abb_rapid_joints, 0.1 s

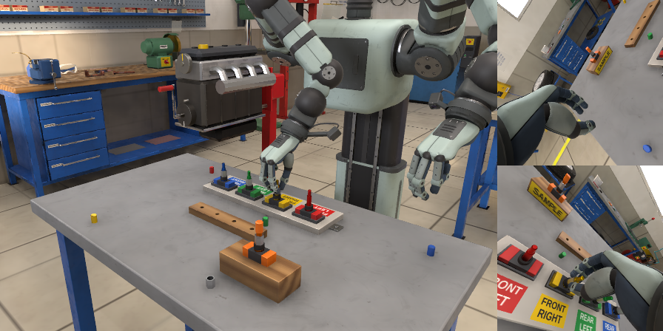R joints 120 -19 56 112 69 12 53, 409 26 61, 0 2 -100, 96 -27 0, 6, tips 12 30 104, 20 48 105, 4 49 105, -8 36 47. L joints 146 8 -44 124 -46 2 -43, 433 349 152, -1 0 -100, -97 26 1, 22, tips 12 -22 105, 20 -56 105, 5 -56 105, -9 -34 55. Torso joints 768. Base. Camera 1074 538 411, -70 -63 -34, -67 74 0
T_ROB_R: MoveAbsJ [119.7,-18.8,55.8,111.9,68.8,11.9,53.4], vmax, fine, tool0;
T_ROB_R: g_MoveTo 6.4;
T_ROB_R: Set_thumb [11.5,29.6,103.9];
T_ROB_R: Set_index [20.5,47.9,105.1];
T_ROB_R: Set_middle [4.3,49.3,104.9];
T_ROB_R: Set_ring [-8.2,35.7,47.3];
T_ROB_L: MoveAbsJ [146.3,8.4,-43.9,124.2,-45.9,1.7,-43.4], vmax, fine, tool0;
T_ROB_L: g_MoveTo 21.8;
T_ROB_L: Set_thumb [12.5,-21.8,104.7];
T_ROB_L: Set_index [20.3,-56.4,105.1];
T_ROB_L: Set_middle [5.5,-56.0,104.7];
T_ROB_L: Set_ring [-8.5,-34.0,55.2];
Set_torso [767.6];
Set_base [0.0,0.0,0.0];

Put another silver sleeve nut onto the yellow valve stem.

T_ROB_R: MoveAbsJ [119.8,-18.8,55.9,111.5,68.8,11.0,52.7], vmax, fine, tool0;
T_ROB_R: g_MoveTo 7.6;
T_ROB_R: Set_thumb [11.6,29.2,103.7];
T_ROB_R: Set_index [20.1,48.6,105.0];
T_ROB_R: Set_middle [4.4,49.8,104.8];
T_ROB_R: Set_ring [-8.2,35.0,47.0];
T_ROB_L: g_MoveTo 21.4;
T_ROB_L: Set_thumb [12.6,-21.8,104.7];
T_ROB_L: Set_index [20.3,-56.5,105.1];
T_ROB_L: Set_middle [5.4,-55.5,104.6];
T_ROB_L: Set_ring [-8.5,-34.3,54.9];
Set_base [0.1,0.0,0.0];
